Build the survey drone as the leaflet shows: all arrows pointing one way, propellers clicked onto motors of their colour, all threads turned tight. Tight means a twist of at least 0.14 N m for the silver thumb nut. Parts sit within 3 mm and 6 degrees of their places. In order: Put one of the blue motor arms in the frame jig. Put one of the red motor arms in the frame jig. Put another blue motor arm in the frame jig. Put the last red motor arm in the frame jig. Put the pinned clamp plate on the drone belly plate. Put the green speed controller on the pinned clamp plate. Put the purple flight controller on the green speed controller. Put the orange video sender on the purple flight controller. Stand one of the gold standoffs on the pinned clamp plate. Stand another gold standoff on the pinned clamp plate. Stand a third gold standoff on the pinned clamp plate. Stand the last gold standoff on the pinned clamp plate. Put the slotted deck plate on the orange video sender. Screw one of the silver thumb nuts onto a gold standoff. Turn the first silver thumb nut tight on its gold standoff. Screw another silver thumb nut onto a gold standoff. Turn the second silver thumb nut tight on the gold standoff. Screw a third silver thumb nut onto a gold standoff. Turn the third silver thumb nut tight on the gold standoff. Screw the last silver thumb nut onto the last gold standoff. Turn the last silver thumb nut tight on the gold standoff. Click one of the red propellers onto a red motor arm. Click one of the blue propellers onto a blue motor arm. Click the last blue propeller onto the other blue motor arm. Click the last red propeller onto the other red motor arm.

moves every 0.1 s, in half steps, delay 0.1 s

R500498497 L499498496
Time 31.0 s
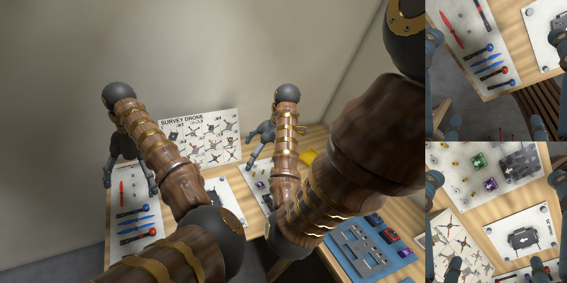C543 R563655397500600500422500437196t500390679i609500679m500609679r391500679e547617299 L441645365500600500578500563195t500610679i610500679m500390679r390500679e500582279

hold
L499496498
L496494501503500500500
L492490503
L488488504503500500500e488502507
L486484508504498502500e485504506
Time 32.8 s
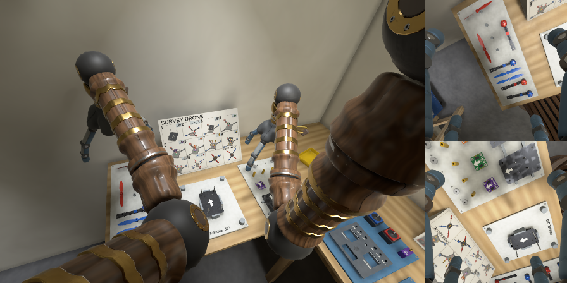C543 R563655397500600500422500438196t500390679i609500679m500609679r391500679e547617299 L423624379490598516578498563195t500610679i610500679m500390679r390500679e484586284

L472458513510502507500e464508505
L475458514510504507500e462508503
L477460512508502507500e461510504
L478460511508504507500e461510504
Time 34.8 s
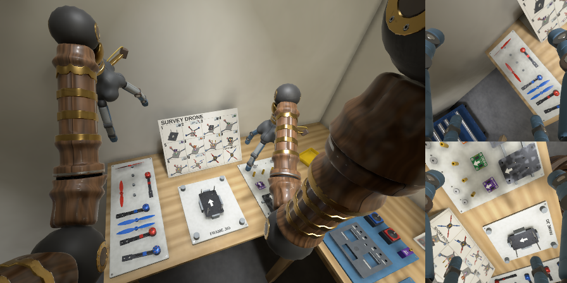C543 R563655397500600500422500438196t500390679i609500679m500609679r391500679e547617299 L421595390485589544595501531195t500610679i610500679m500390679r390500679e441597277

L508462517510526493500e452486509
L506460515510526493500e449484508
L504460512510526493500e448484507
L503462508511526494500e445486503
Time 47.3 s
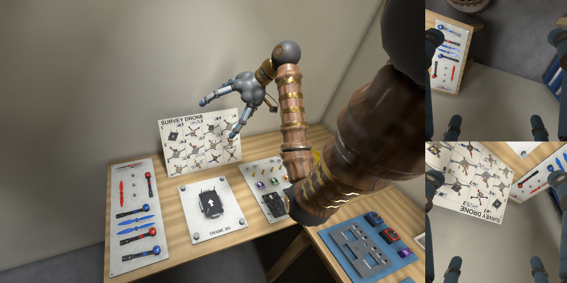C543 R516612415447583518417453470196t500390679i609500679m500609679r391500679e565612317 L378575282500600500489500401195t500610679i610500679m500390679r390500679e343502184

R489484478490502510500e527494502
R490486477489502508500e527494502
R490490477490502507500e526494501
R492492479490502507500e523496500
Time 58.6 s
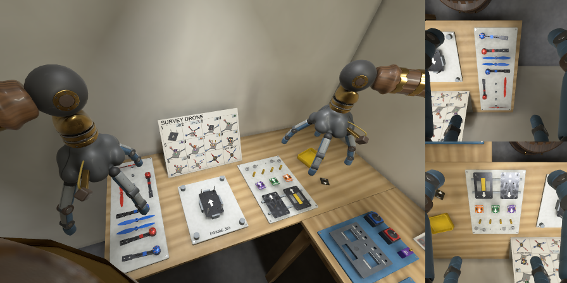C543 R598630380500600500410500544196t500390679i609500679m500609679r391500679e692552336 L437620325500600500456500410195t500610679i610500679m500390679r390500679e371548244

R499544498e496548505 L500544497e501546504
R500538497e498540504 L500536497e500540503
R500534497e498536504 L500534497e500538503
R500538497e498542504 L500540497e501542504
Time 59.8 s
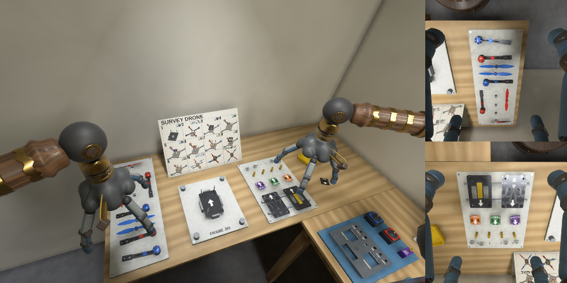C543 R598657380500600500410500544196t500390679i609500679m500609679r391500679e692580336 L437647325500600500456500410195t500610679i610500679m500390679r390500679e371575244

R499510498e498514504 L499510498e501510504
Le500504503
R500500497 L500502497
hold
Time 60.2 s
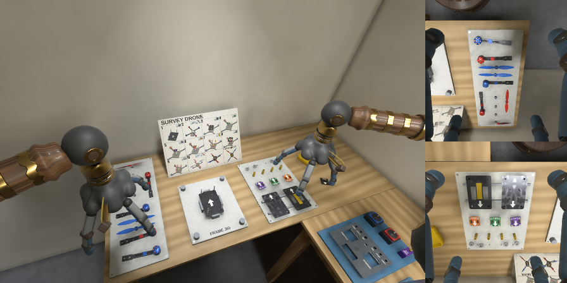C543 R598659380500600500410500544196t500390679i609500679m500609679r391500679e692581336 L437648325500600500456500410195t500610679i610500679m500390679r390500679e371576244

hold
hold
L505510496500492500500t500496500i495500500m500505500r505500500
L509526496500480500500t500490500i490500500m500510500r510500500
L516548495500462500500t500488500i488500500m500512500r512500500
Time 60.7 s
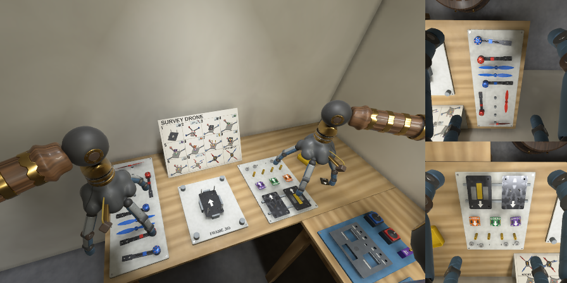C543 R598658380500600500410500544196t500390679i609500679m500609679r391500679e692581336 L438650325500600500461500408195t500607679i607500679m500393679r393500679e371578245

L524566495500444500500t500490500i489500500m500511500r511500500
L531582494500432500500t500493500i489500500m500511500r511500500
L534592495501424502500t500495500i489500500m500511500r511500500
L535598494501418502500t500495500i489500500m500511500r511500500
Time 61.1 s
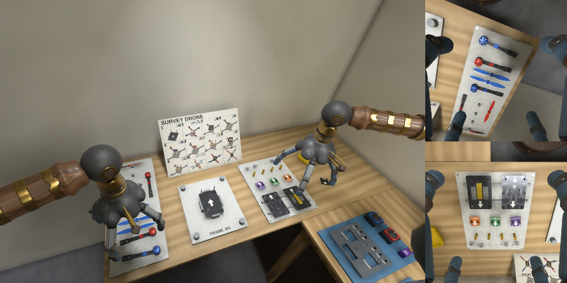C543 R598658381500600500410500544196t500390679i609500679m500609679r391500679e692581336 L443666324500600499505499400167t500594679i592500679m500408679r408500679e372591249

L537600492502416499500t500494500i489500500m500511500r511500500e518592514
L537594492502422499500t500492500i489500500m500511500r511500500e522594509
L531584492501430502500t500492500i489500500m500511500r512500500e525594504
L525570494501440502500t500491500i488500500m500512500r512500500e526584498
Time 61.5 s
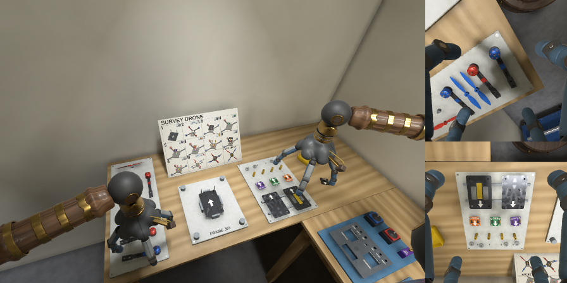C543 R598659380500600500410500544196t500390679i609500679m500609679r391500679e692581336 L451688323500600499562500421146t500586679i579500679m500421679r421500679e377612251

L521556494502452499500t500491500i488500500m500512500r512500500e524564495
L515540496502466499500t500491500i488500500m500512500r512500500
L508524497500480500500t500491500i488500500m500512500r512500500
L503512498500490500500t500491500i488500500m500512500r512500500
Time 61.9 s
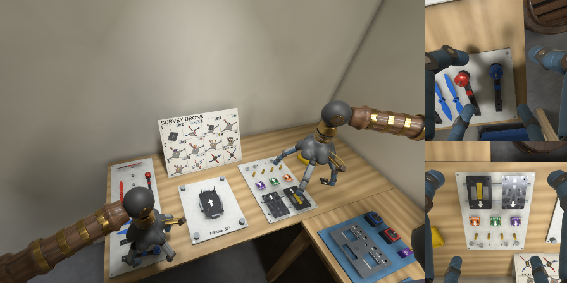C543 R598659380500600500410500544196t500390679i609500679m500609679r391500679e692581336 L455699323500600500584500446121t500575679i565500679m500435679r435500679e381623250

Lt500489500i488500500m500512500r512500500
Lt500488500i488500500m500512500r512500500
L500498497t500488500i487500500m500513500r513500500
Lt500487500i487500500m500513500r513500500
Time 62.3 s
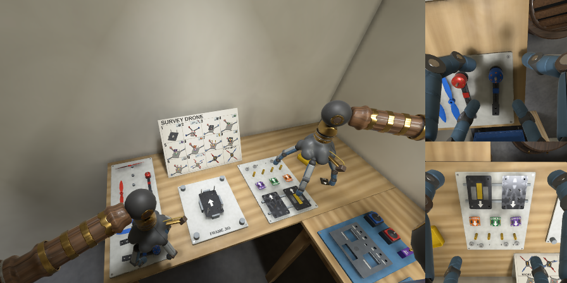C543 R598659381500600500410500544196t500390679i609500679m500609679r391500679e692581336 L455700323500600500586500448094t500562679i551500679m500449679r449500679e381624250

Lt500487500i487500500m500513500r513500500
Lt500487500i487500500m500513500r513500500
Lt500487500i489500500m500508500r507500500
L499502498t500487500i494500500m500506500r506500500
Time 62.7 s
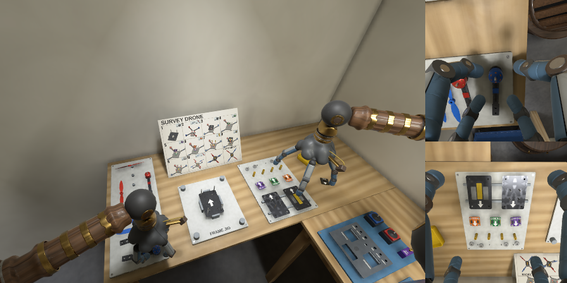C543 R598659381500600500410500544196t500390679i609500679m500609679r391500679e692581336 L456700322500600500586500448063t500546679i536500679m500464679r464500679e381624250

L499514498t500487499i496500499m500504499r504500499
L500528497t500497499i494500498m500507498r508500498
L500538497t500494496i486500494m500514494r514500494
L499540498t500499500i499500500m500501500r501500500
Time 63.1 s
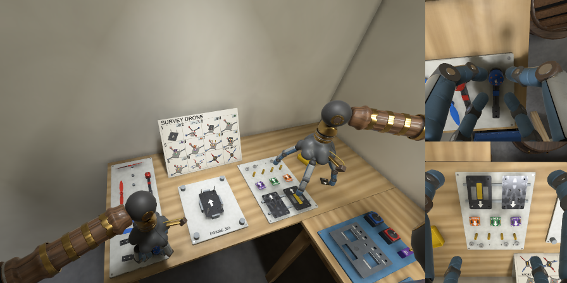C543 R598659381500600500410500544196t500390679i609500679m500609679r391500679e692581336 L456705322500600499586500448045t500534678i529500678m500470678r471500678e382627249

L499530498t500493498i494500497m500506497r506500497
L500518497t500489497i490500495m500511495r510500495
Lt500501501i505500502m500495502r495500502
Lt500503502i503500502m500497502r497500502
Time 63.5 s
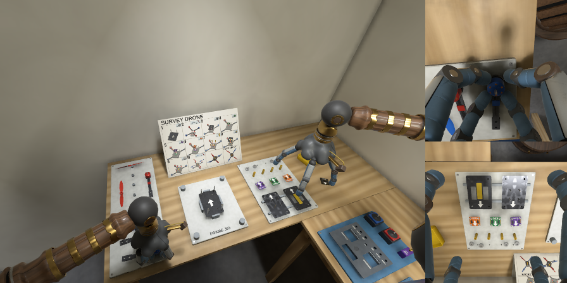C543 R598659381500600500410500544196t500390679i609500679m500609679r391500679e692581336 L455711323500600500586500448027t500525675i522501675m500479675r478501675e383629249

Lt500504503i508499504m500491504r492499504
Lt500498501m500496502
hold
Lt500496501
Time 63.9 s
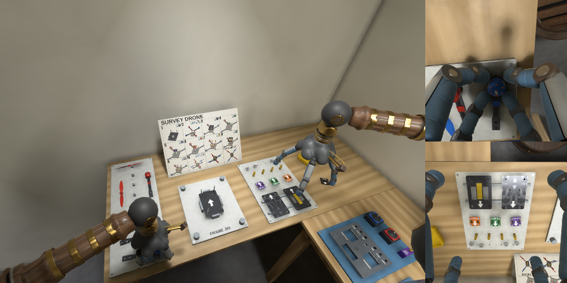C543 R598659381500600500410500544196t500390679i609500679m500609679r391500679e692581336 L455711323500600500586500448038t500528678i529500679m500471678r471500679e383629249

Lt500496500
Lt500495500
Lt500495500
Lt500495500
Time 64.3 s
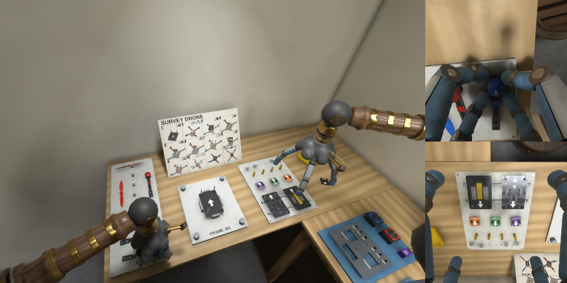C543 R598659381500600500410500544196t500390679i609500679m500609679r391500679e692581336 L455711323500600500586500448033t500523679i530500679m500471679r470500679e383629249

Lt500495500
Lt500495500
Lt500495500
Lt500495500
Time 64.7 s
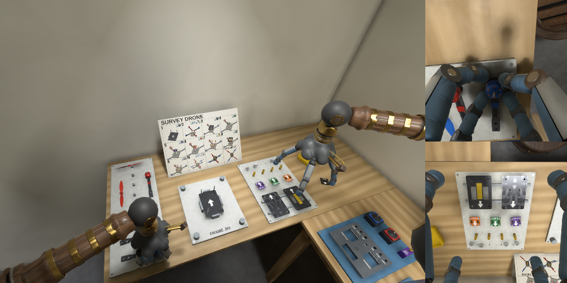C543 R598659381500600500410500544196t500390679i609500679m500609679r391500679e692581336 L455711323500600500586500448027t500518679i530500679m500471679r470500679e383629249

Lt500499500i499500500r501500500
Lt500495496i490500496m500510496r510500496
Lt500489493i482500491m500519491r518500491
Lt500485490i478500488m500524487r522500488
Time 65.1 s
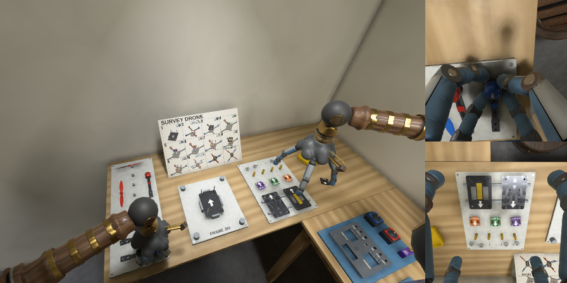C543 R598659381500600500410500544196t500390679i609500679m500609679r391500679e692581336 L455711323500600500586500448024t500515678i525500677m500471679r475500677e383629249

Lt500486492i485500492r515500492
Li487500493r513500493
hold
hold
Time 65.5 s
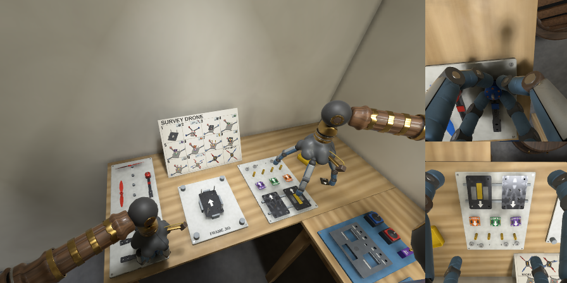C543 R598659381500600500410500544196t500390679i609500679m500609679r391500679e692581336 L455711323500600500586500448022t500514677i520500675m500472678r480500675e383629249

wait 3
L499500498
hold
hold
L499496498
L502484499501504502500e494486509
L506468501501512502500e490476517
L515458504500532500500e489464536
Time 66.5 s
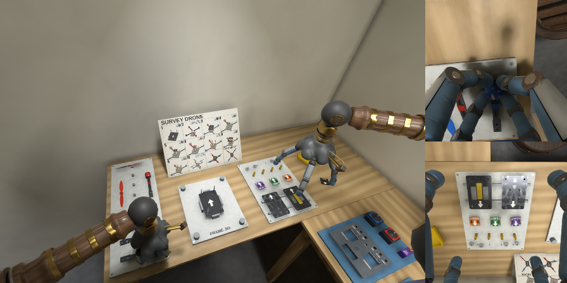C543 R598658380500600500410500544196t500390679i609500679m500609679r391500679e692581336 L455708323499600500584501446022t500514677i520500675m500473678r480500675e382626250

L527456510499554498500e488454554
L535460514500574500500e491444572
L540464517500586500500e495440581
L543470518499590498500e504442582
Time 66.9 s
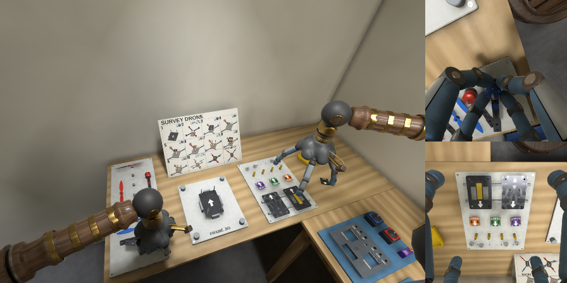C543 R598659381500600500410500544196t500390679i609500679m500609679r391500679e692581336 L462700325500600500551500414022t500514677i520500675m500473678r480500675e380614265

L543476518499592498500m501523488r513498493e510446580
L543478518500592500500e513448578
L542480516502592499500e521452574
L544482515499592498500e521452572
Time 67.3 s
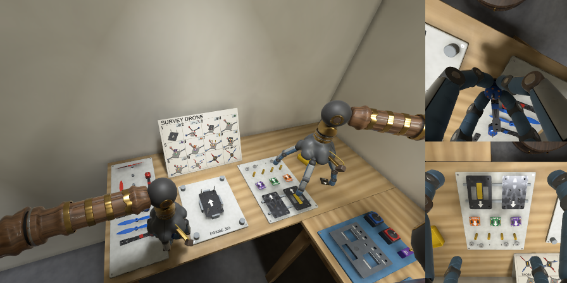C543 R598659381500600500410500544196t500390679i609500679m500609679r391500679e692581336 L472694330500600500483500401022t500514677i520500675m500472678r480500675e383602282

L542484516499592498500e524452569
L542486516502590499500e529456566
L539488516502586499500
L534488515499574498500
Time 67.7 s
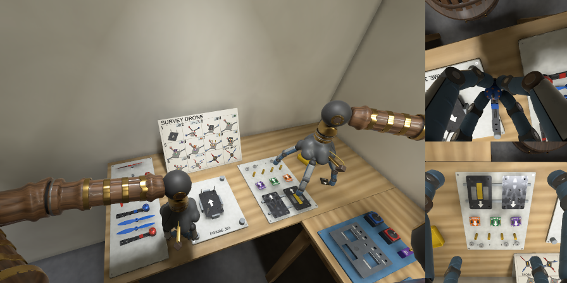C543 R598659381500600500410500544196t500390679i609500679m500609679r391500679e692581336 L481691334500600500423500436022t500514677i520500675m500472678r480500675e390593297

L527490510499558498500
L518494504502540499500t500487493i488499494m500523488
L508496501502524499500
L504498499
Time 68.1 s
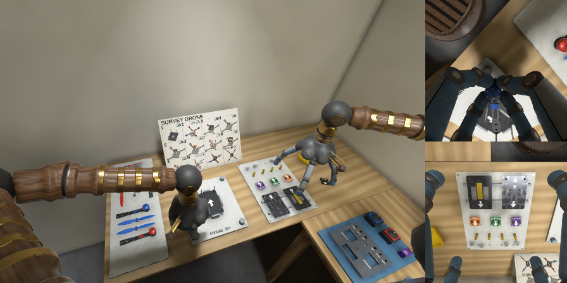C543 R598659381500600500410500544196t500390679i609500679m500609679r391500679e692581336 L487690337500600499404500471022t500514678i520500675m500472678r480500675e393589303

L500498497500502500500
hold
hold
L510500493
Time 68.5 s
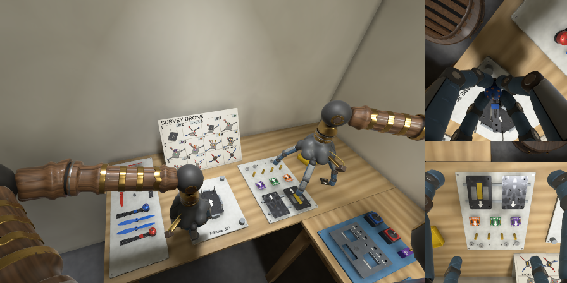C543 R598659381500600500410500544196t500390679i609500679m500609679r391500679e692581336 L487690337500600499404500473022t500514678i520500675m500472678r480500675e394589303

L519502488
L516508491499500498500e508506511
L508516494
L499520496
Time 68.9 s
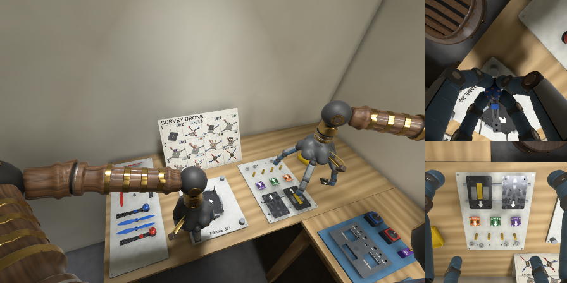C543 R598659381500600500410500544196t500390679i609500679m500609679r391500679e692581336 L490692335501600498404500473022t500514678i520500675m500472678r480500675e395591305

L498522497
L499530498
L499540498i487498492m499523488
L498540497
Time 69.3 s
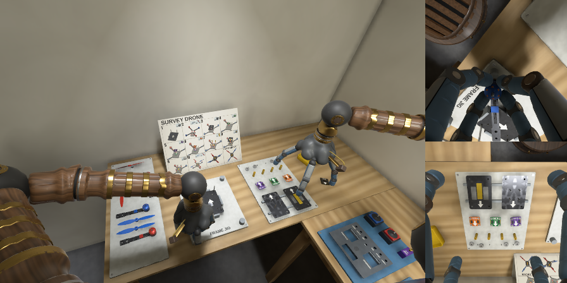C543 R598659380500600500410500543196t500390679i609500679m500609679r391500679e692581336 L490699335501600499404501473022t500515678i521501676m501473677r481500674e396596305

L498534497i484497490m498522489r510497495
L496524498
L496514498498504501500t500485491m498520491r509496496
L496508498
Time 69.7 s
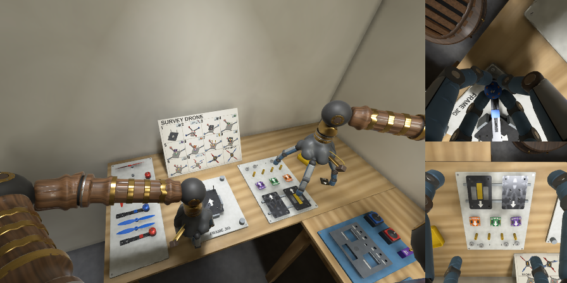C543 R598659381500600500410500544196t500390679i609500679m500609679r391500679e692581336 L490704336502600500403501474022t500516679i523501677m501474676r481501673e396599304

Li482497488m498519491
hold
hold
L498492497
L498480497e506482511
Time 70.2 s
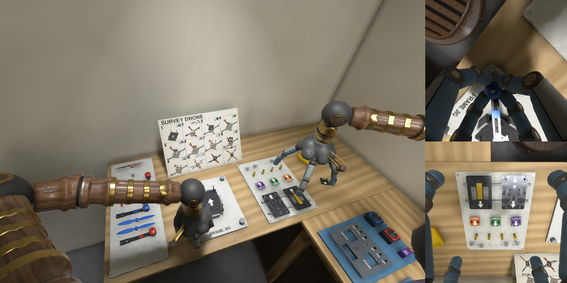C543 R598659381500600500410500544196t500390679i609500679m500609679r391500679e692581336 L490703336502600500403502475022t500515679i523501676m501474676r481501673e396599304

L498470497e507474512
L499464498
L499462498t501486491i482499490m499520490
L498464497
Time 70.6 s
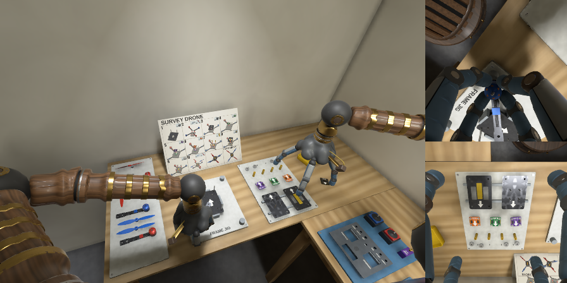C543 R598659381500600500410500544196t500390679i609500679m500609679r391500679e692581336 L490697336501600499403501475022t500514678i521498675m499473678r480500675e395593305

L500466497t501487492i484502491m502522489
L500472497
L499484498
hold
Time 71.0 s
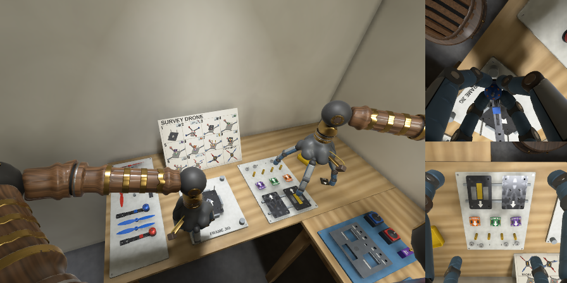C543 R598659381500600500410500544196t500390679i609500679m500609679r391500679e692581336 L490690336501600499403500475022t500514678i521499675m500473678r480500675e395590305

hold
hold
hold
L497498500496500501500
L495498504491502504500
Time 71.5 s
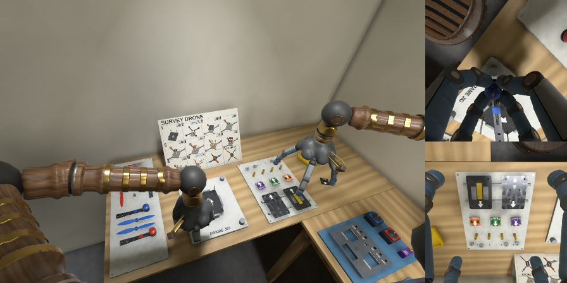C543 R598659381500600500410500544196t500390679i609500679m500609679r391500679e692581336 L490690336501600498403500475022t500514678i521499675m500473678r480500675e395590305

L492500509485502506500
L491500512478502507500t501487492r510496495
L492498509479502506500
L494498505488502504500e518492521
